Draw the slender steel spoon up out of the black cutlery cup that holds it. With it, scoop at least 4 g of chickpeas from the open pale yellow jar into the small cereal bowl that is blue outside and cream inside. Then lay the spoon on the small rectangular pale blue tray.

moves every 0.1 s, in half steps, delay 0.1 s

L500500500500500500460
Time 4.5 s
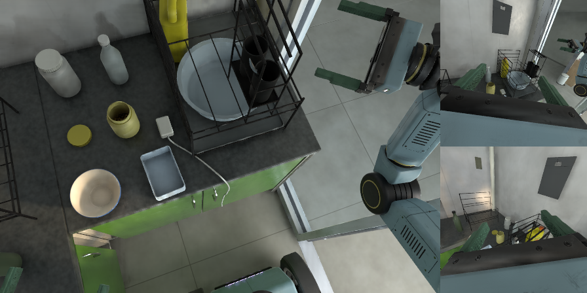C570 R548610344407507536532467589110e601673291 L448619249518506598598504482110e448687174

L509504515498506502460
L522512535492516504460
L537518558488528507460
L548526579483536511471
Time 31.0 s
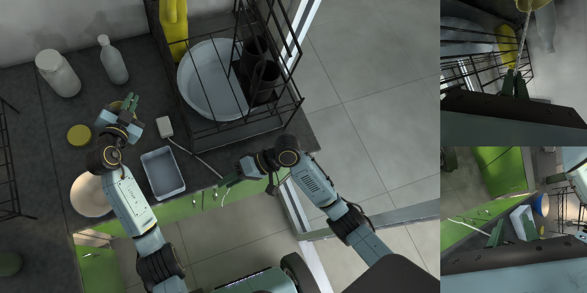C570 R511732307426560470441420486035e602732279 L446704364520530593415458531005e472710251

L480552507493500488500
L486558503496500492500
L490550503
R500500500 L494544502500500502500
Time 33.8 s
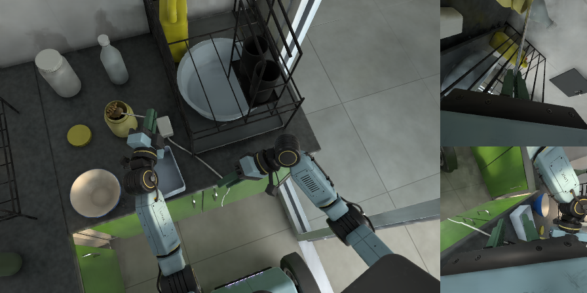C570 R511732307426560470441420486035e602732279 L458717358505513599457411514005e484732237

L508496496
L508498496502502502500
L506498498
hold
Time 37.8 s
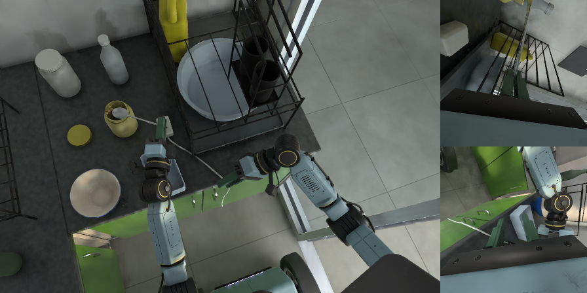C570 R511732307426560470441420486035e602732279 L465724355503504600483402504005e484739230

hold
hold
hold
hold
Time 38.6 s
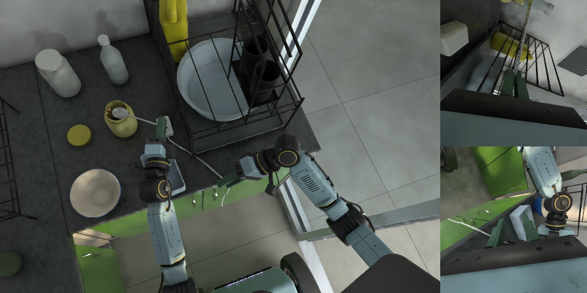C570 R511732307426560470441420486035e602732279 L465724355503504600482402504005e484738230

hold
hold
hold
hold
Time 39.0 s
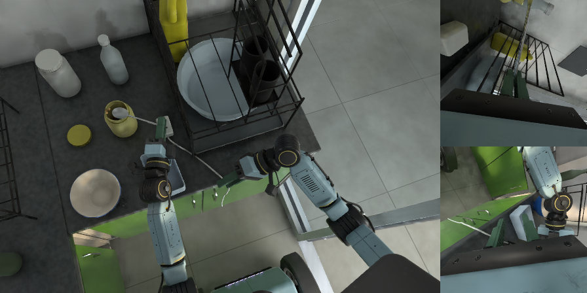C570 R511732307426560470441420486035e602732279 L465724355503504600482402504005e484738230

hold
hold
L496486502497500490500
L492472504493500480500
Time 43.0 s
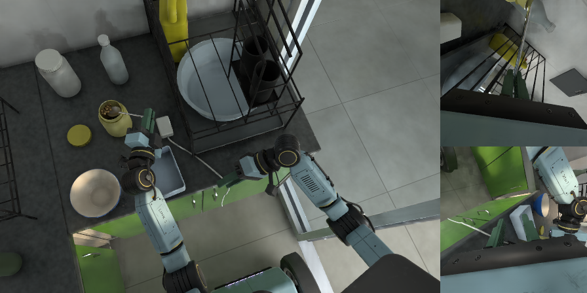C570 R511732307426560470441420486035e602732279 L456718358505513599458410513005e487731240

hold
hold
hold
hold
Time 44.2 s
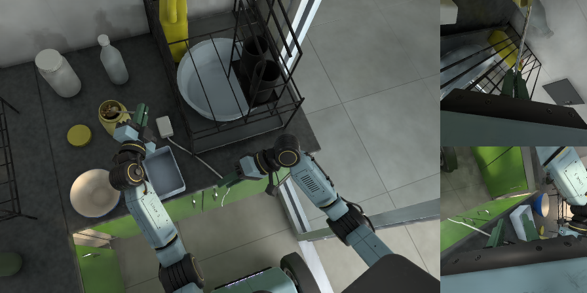C570 R511732307426560470441420486035e602732279 L452710359509519598440423521005e484725245

L457480516482500457500
L457484518482498457500
L461504516484498465500
L465528514489500475500
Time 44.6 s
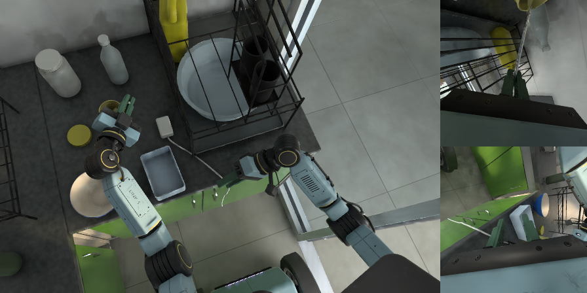C570 R511732307426560470441420486035e602732279 L443705363517528595419450529005e476711252

L471546510493500484500
L477552509495500490500
L486552505496500494500
L490546503
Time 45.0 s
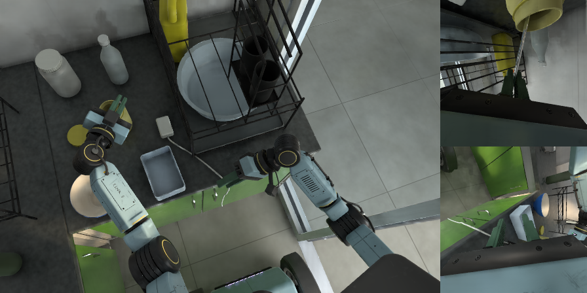C570 R511732307426560470441420486035e602732279 L437713365521531593413464532005e469702253

L494538502502498506500
L498532500505500514500
L506520498511500525500
L512504497514500531500
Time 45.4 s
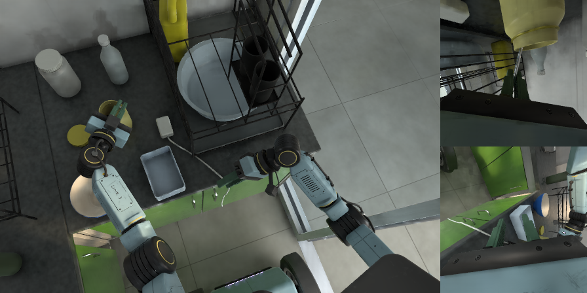C570 R511732307426560470441420486035e602732279 L436722366520531593414460531005e467702252

L523492491514500535500
L529480488514500535500e549560487
L533480486514500535500
L533486486516500535500
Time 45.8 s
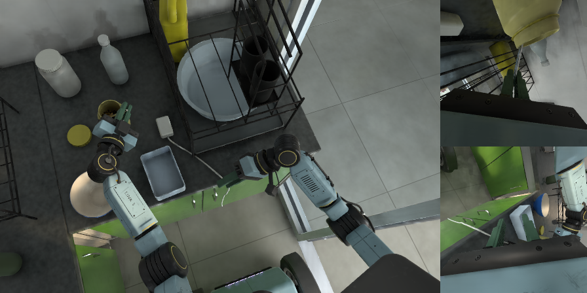C570 R511732307426560470441420486035e602732279 L440721364513525596426438526005e475714250

L533494486516500535500
L531500488514500535500
L529506490512500533500
L525510489512502529500
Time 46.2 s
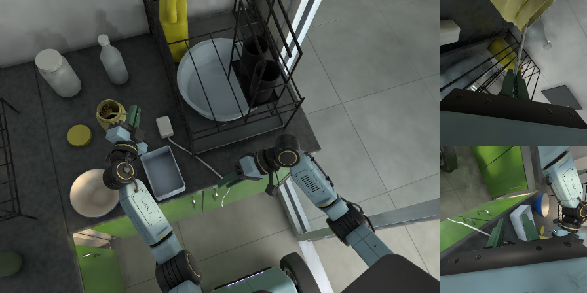C570 R511732307426560470441420486035e602732279 L447719361507517598445418518005e483724245

L523510491513502527500
L521508491511500523500
L516508493507500516500
L512506495505500512500
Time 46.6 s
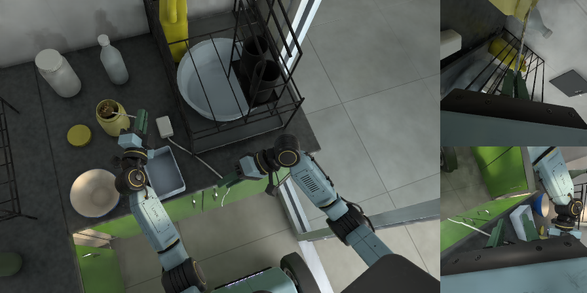C570 R511732307426560470441420486035e602732279 L451721359504510599462408511005e486730241

hold
L502502500
hold
L500500500500500502500
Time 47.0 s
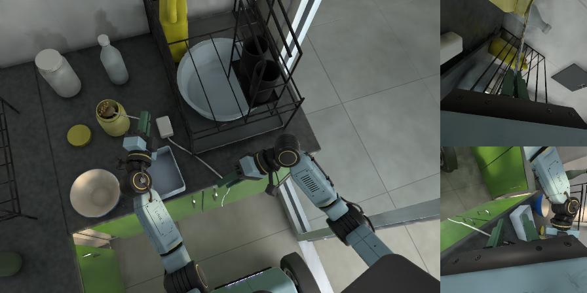C570 R511732307426560470441420486035e602732279 L453722358504508600467406509005e487732239

hold
hold
hold
hold
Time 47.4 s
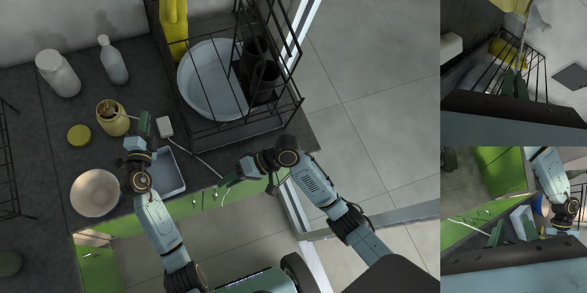C570 R511732307426560470441420486035e602732279 L453722358504508600468406509005e487732239

hold
hold
L502502500502500504500
L504506498502500508500
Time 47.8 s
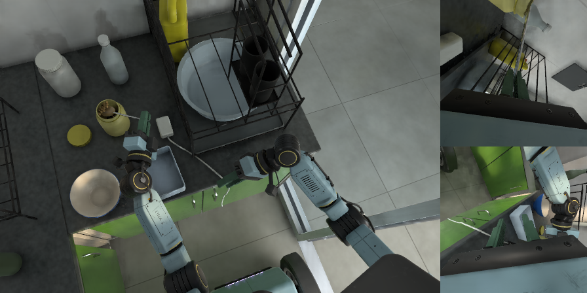C570 R511732307426560470441420486035e602732279 L453722358504508600468406509005e487732239

L504510496503500510500
L506510496505500512500
L506512496505500514500
L506512496505500514500
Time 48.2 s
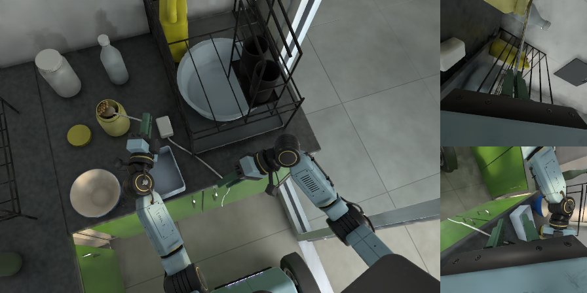C570 R511732307426560470441420486035e602733279 L454724358503506600476403506005e487733238

L508512496507502514500
L510508497507502516500
L508502496507500518500
L508498498509500521500
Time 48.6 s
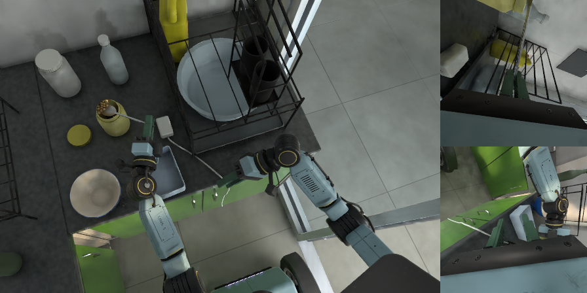C570 R511732307426560470441420486035e602732279 L456726357503501600488401502005e487735235

L504498498507500518500
L502500500505500514500
L500498500
L500498500502500502500
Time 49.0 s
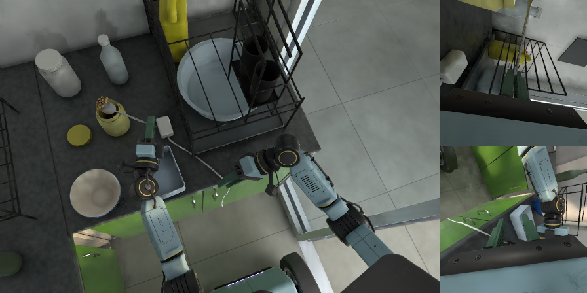C570 R511732307426560470441420486035e602732279 L457726357503497600500400497005e486736234

hold
hold
hold
hold
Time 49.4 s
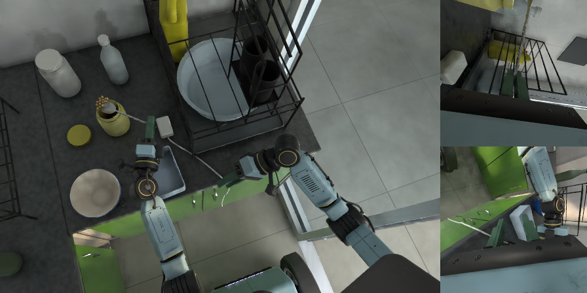C570 R511732307426560470441420486035e602732279 L456726357503497600500400497005e486736234

L500494500504500502500
L502488498506500506500
L504484498509500511500e506500500
L506480496513502511500
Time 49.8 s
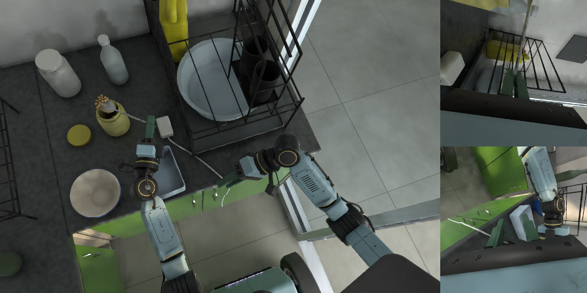C570 R511732307426560470441420486035e602732279 L457724357503494600503400494005e486736234

L505480490513502511500
L501484480510502509500
L500488466508502506500
L501494452
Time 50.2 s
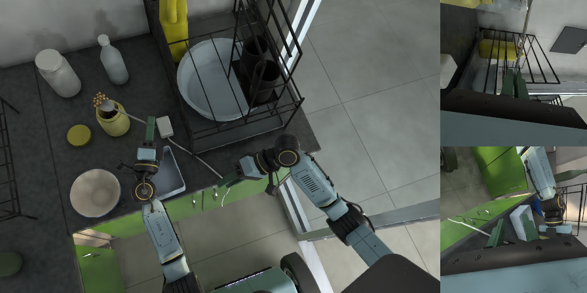C570 R511732307426560470441420486035e602732279 L457720353505486599510402486005e486737232

L497496442502502502500
L495498438502504500500
L495500438500504500500
L497500438500504500500
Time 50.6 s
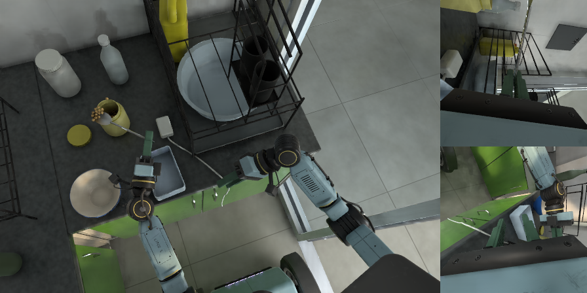C570 R511732307426560470441420486035e602732279 L457720341507485599511402484005e486743223

L498498436500504500500
L496500436502504500500
L494500436502504500500e503516450
L495502438500504500500e505514452
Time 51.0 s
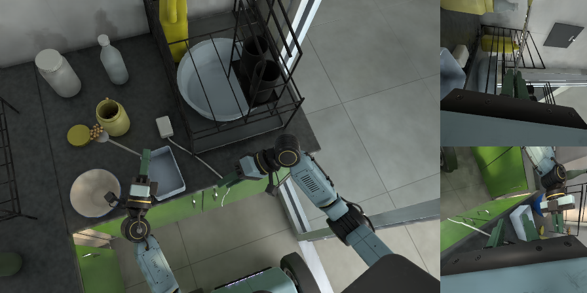C570 R511732307426560470441420486035e602732279 L456720327510485598510402484005e485748211

L497504440
L495510440498504500500
L495516442
L497520446498502500500
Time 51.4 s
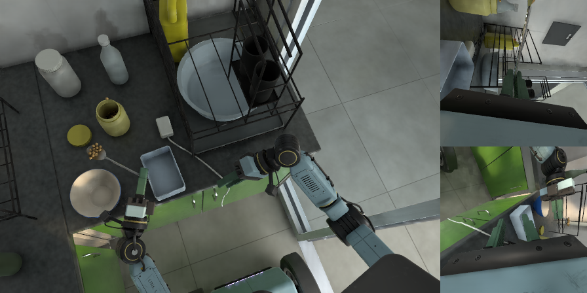C570 R511732307426560470441420486035e602732279 L455721314512486598510402485005e486751200

L499524448496502500500
L497528448496504500500
L495530450496504500500
L495530450496502500500
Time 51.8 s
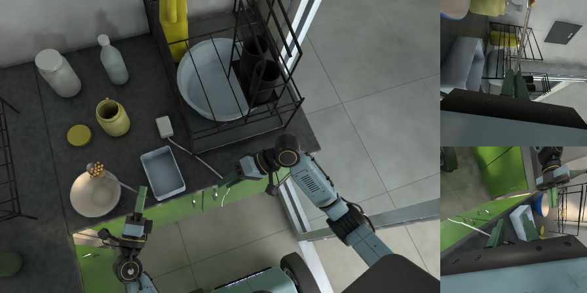C570 R511732307426560470441420486035e602732279 L454727302514489598509401487005e487752189

L497530450496502500500
L497530450496502500500e514500459
L498524458496502500500e512500467
L498518470496502500500e507500476
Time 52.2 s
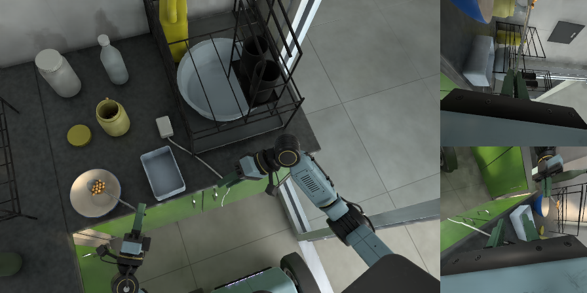C570 R511732307426560470441420486035e602732279 L453733291515492599509401490005e489753179

L499510484e503500486
hold
hold
hold
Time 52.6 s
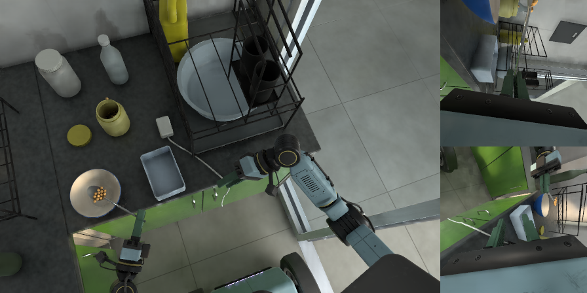C570 R511732307426560470441420486035e602732279 L453735288516493599509401492005e490752176

hold
hold
hold
hold
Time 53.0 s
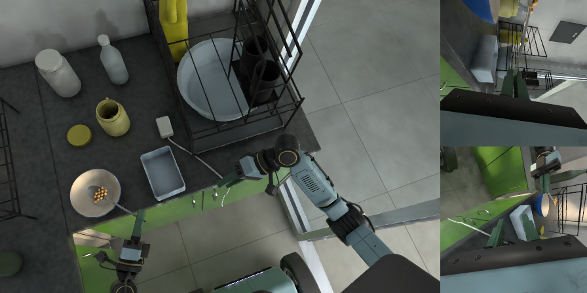C570 R511732307426560470441420486035e602732279 L453735288516493599509401492005e490752176

L496510502498500496500
L494520506496498492500
L492524508493498486500
L492520508489500481500
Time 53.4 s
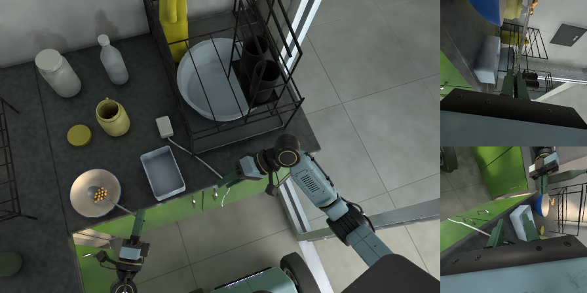C570 R511732307426560470441420486035e602732279 L452738289515494599504400494005e490753176

L492512504487500479500
L494504502487500479500
L496496502487500479500
L496490504487500477500
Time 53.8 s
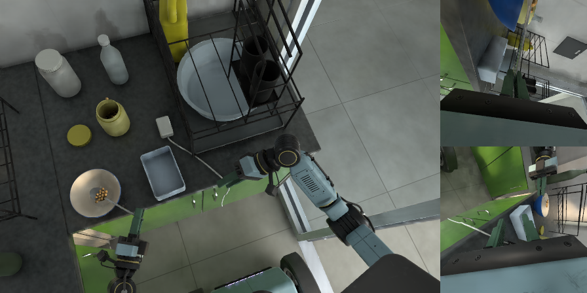C570 R511732307426560470441420486035e602732279 L451740290514501599489401503005e487752176

L496486504487500477500
L494484504489500477500
L492482506489500477500
L490480505487500477500
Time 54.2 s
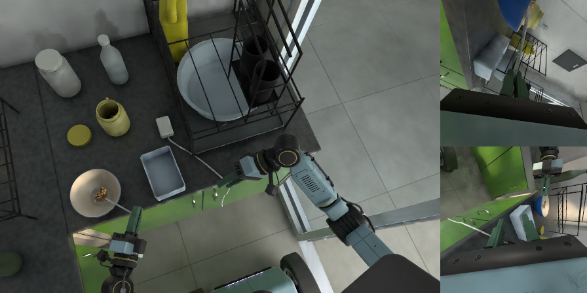C570 R511732307426560470441420486035e602732279 L449737291515507599471405512005e482751176

L488478505487500477500
L484474507487498477500
L483474509487500477500
L483474509487500477500
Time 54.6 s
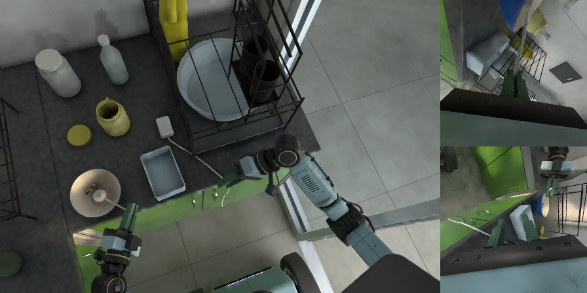C570 R511732307426560470441420486035e602732279 L447732292517514598455413520005e477750179

L483474509487500477500
L483474509487500477500
L486478507489500481500
L490484505493500486500
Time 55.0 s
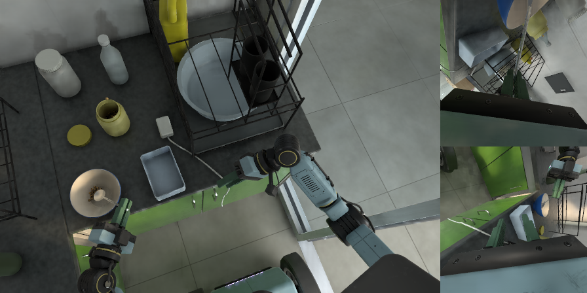C570 R511732307426560470441420486035e602732279 L443726294520520596442424528005e470747183

L496492504496500492500
hold
L500500500
hold
L500498498502500502500
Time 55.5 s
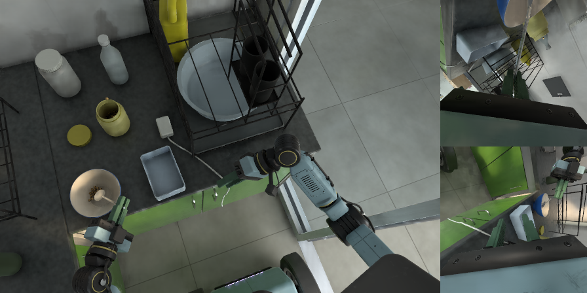C570 R511732307426560470441420486035e602732279 L442725295521522595438428530005e467746186

L510488495505500510500
L521478489509500519500
L533472488513506527500
L541474488512512533500
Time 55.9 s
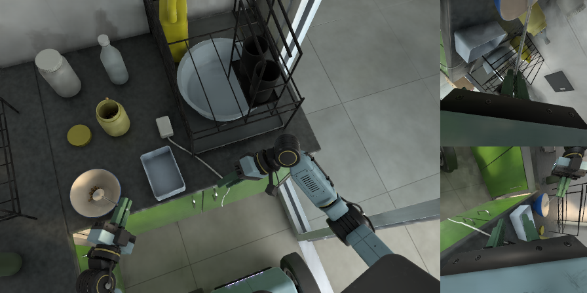C570 R511732307426560470441420486035e602732279 L445722293519519596445421527005e468747184

L544484494506520532500
L546494499498528528500
L546502505493534524500
L546510507489538523500
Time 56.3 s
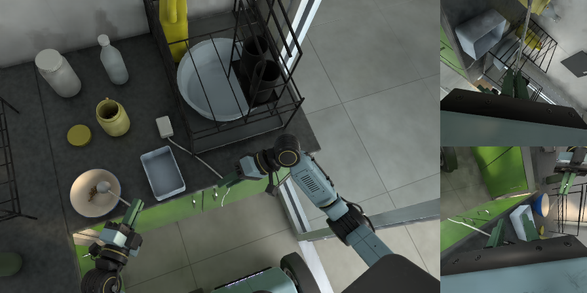C570 R511732307426560470441420486035e602732279 L455719292531522593469410531005e465745182

L544514506487538523500
L544514506485538521500e458470538
L544514506483540521500e459468546
L542514506483540523500e461466550
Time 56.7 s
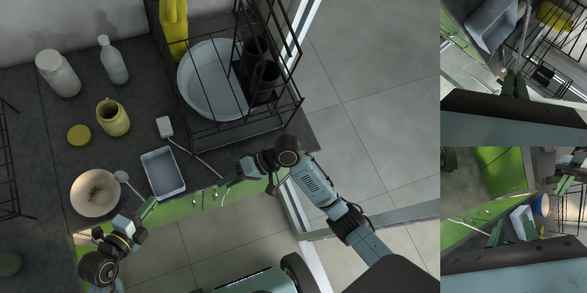C570 R511732307426560470441420486035e602732279 L464721294550537578495411546005e456739187

L540514504485540523500
L540514504485540521500
L540514504485540521500
L538514506485538521500
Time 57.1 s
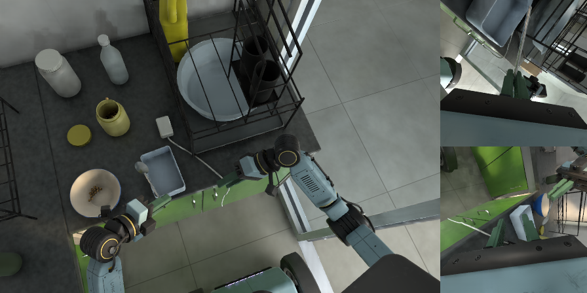C570 R511732307426560470441420486035e602732279 L473725295563555555524419553005e448732198

L530510504487532519500
L522508503491524514500
L512504501496512508500
hold
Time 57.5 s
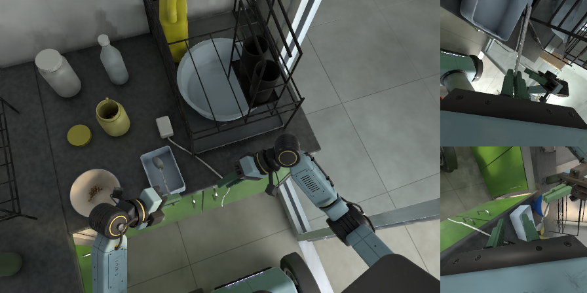C570 R511732307426560470441420486035e602732279 L479727296566566536545427552005e446726210

hold
hold
L500512502
L498526504
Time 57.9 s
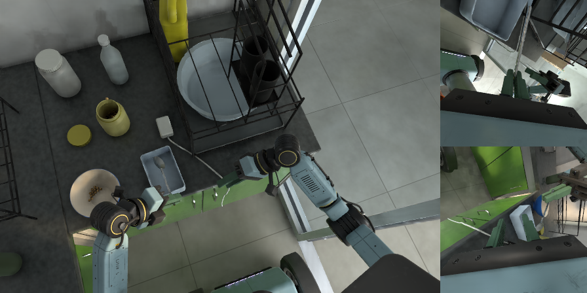C570 R511732307426560470441420486035e602732279 L479727296565567536545428552005e446726210

L498542506
L498550508
L496554508502500500500
L496552508e516518495
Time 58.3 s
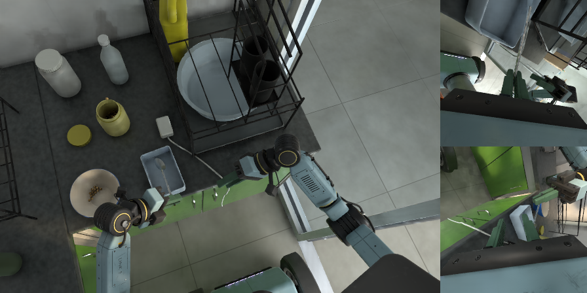C570 R511732307426560470441420486035e602732279 L479736297565567536545428552005e447728209

L498544506
L498534506
L498518504
hold
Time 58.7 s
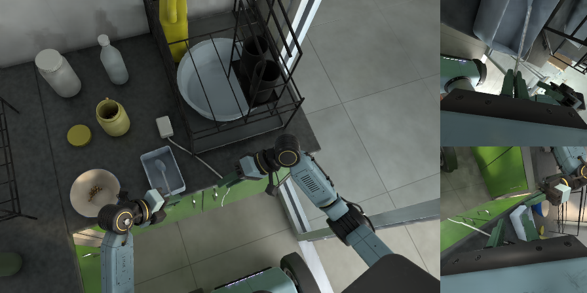C570 R511732307426560470441420486035e602732279 L478745299565566536545427551005e450731208

hold
hold
L500504498
L500508498
L500510500
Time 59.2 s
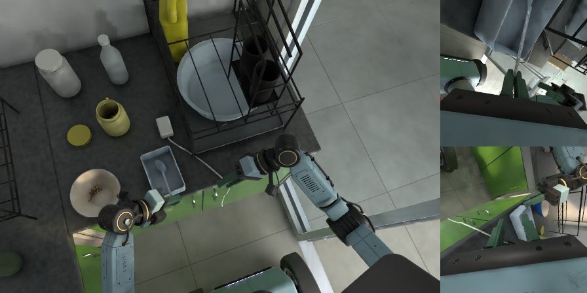C570 R511732307426560470441420486035e602732279 L478746299565567536545427551005e450731207

L500510500502502500500
L500510500
L500510500
L500508500
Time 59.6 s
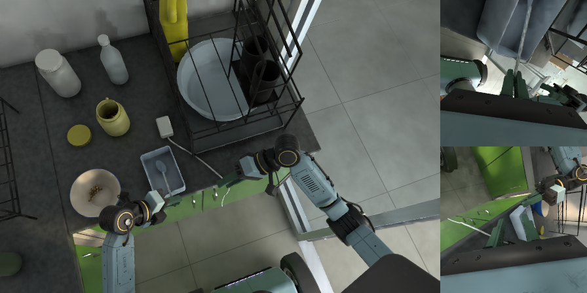C570 R511732307426560470441420486035e602732279 L478748299566566536546427550005e451732207

L500508500
L500506500
L500500500500500500500
hold
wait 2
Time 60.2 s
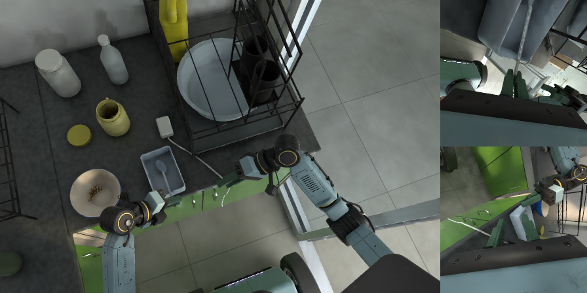C570 R511732307426560470441420486035e602732279 L478749299565566537546427550005e451732206

L500500500498500500500
hold
L500500500498500500525
hold
L500500500
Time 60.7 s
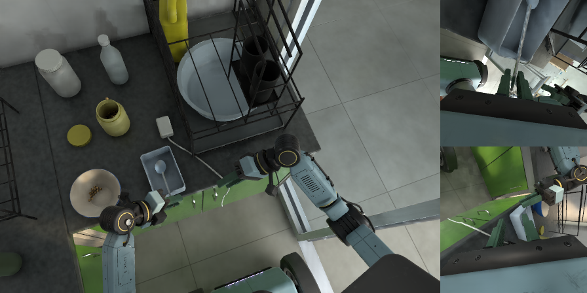C570 R511732307426560470441420486035e602732279 L478749299565566536546427550021e451732207

hold
hold
L496494498
L488484493
L477470487
